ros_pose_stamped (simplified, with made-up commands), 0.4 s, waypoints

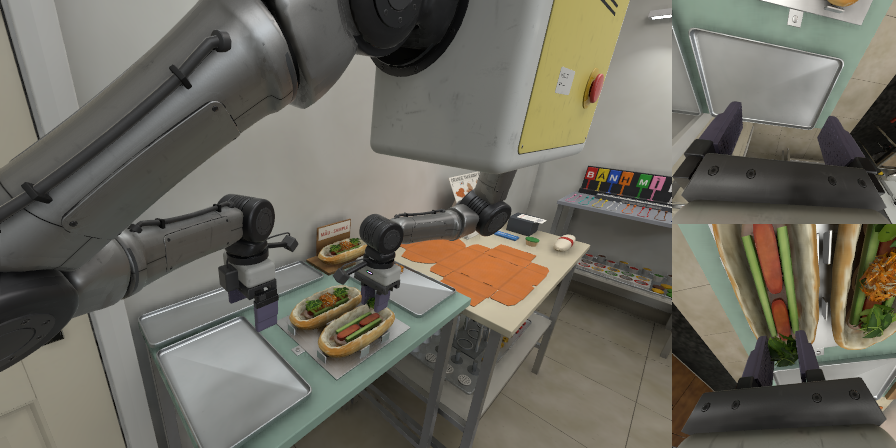R 200 -40 83, 0 0 -100, 100 1 0, 29. L 254 245 163, 0 -1 -100, -100 0 0, 94. Camera -201 462 514, 69 -63 -35, -66 -75 4
right_pose: {position: {x: 0.1997, y: -0.0396, z: 0.0830}, orientation: {x: -0.703, y: -0.711, z: 0.001, w: 0.001}}
right_gripper: {position: 0.0295}
left_pose: {position: {x: 0.2540, y: 0.2454, z: 0.1626}, orientation: {x: 0.708, y: -0.706, z: 0.001, w: 0.003}}
left_gripper: {position: 0.0936}

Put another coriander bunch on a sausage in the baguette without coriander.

right_pose: {position: {x: 0.1998, y: -0.0394, z: 0.0695}, orientation: {x: -0.706, y: -0.708, z: 0.001, w: 0.002}}
right_gripper: {position: 0.0270}
left_pose: {position: {x: 0.2542, y: 0.2453, z: 0.1626}, orientation: {x: 0.708, y: -0.706, z: 0.001, w: 0.002}}
